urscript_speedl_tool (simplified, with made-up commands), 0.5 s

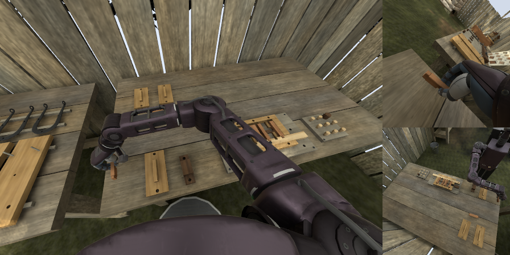R -294 468 160, 0 100 0, -93 0 -37, 9, tips 13 27 104, 20 49 105, 5 49 105, -8 34 51, -18 33 46. Base. Camera 537, 0 82 58, 100 0 0

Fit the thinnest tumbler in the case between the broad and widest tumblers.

speedl(in_tool([0.023, -0.215, -0.039, 0.01, 0.00, 0.06]), a=5)
rq_move(255)
set_thumb([-0.002, -0.001, 0.002])
set_index([0.000, 0.000, 0.000])
set_middle([0.000, 0.000, 0.000])
set_ring([0.000, 0.000, -0.003])
set_little([-0.001, 0.002, -0.005])
set_base([0.000, 0.000, 0.000])
